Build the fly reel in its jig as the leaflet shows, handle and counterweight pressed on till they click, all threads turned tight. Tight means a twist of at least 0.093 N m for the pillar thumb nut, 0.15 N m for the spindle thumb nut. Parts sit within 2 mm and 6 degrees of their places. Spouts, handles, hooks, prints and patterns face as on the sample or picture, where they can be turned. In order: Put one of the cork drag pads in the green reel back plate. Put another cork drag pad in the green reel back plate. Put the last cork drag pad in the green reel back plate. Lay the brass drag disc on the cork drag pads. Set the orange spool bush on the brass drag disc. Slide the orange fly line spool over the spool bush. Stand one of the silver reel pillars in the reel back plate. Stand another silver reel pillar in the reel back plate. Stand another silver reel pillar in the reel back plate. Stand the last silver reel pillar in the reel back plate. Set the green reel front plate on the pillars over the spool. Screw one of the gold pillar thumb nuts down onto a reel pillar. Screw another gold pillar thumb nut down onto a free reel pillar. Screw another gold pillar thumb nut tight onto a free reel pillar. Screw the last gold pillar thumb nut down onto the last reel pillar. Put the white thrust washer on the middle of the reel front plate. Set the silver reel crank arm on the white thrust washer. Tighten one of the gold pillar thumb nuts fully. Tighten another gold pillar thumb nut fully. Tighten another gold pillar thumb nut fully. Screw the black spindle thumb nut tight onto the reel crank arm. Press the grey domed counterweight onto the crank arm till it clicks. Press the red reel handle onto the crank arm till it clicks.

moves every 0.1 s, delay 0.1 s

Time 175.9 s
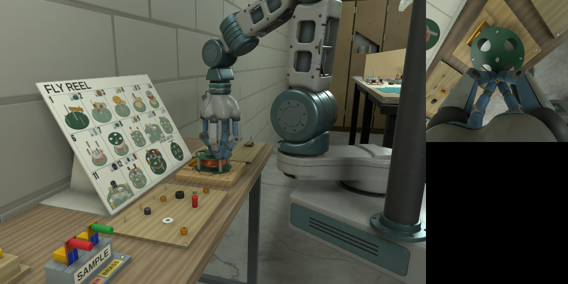C515 R505562462500600500594500465007t500487657i514500657m500514658r487500657e553463419

R501498500500496500500t500506497i492500496m500491495r509500496
R501498500500491500500t500501500i499500500m500499500r501500500
R500498500500483500500t500498500i502500500m500502500r498500500
R500499500499474500500t500496500i504500500m500504500r496500500
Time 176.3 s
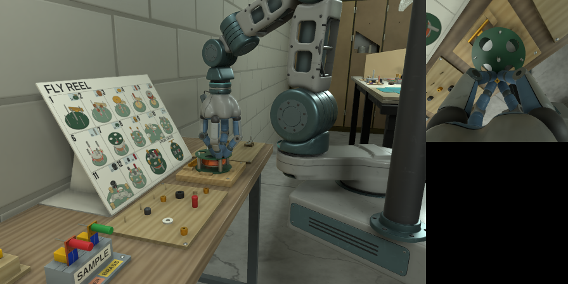C515 R505562462500600500597500477011t500486658i515500658m500516658r485500658e553463419

R500499500499461500500t500492499i507500499m500507499r493500499
R501500500500451500500i507500499m500507499r493500499
R501500500500447500500i504500500m500504500r495500500
R500500500500446500500m500501500r498500500
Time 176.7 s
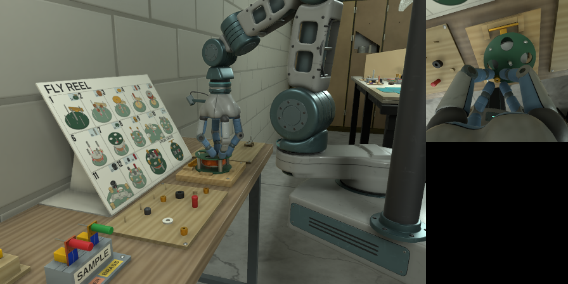C515 R505562462500600500591500542025t500479657i522500657m500522658r479500657e555464422

R500500501500446500500m500499500
R500500500500446500500
R500500500499446500500
R500500500499446500500
